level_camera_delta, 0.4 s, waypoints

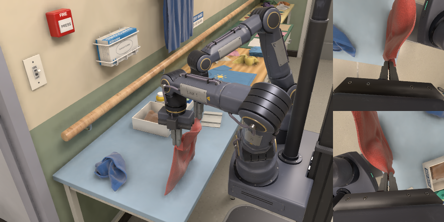R 99 594 978, -1 100 -1, -73 0 69, 3. L 9 593 809, 0 100 0, 92 0 -38, 3. Base. Camera 830, -2 50 86, 100 4 0

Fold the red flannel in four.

R534474542501488500497 L525474538500510500497
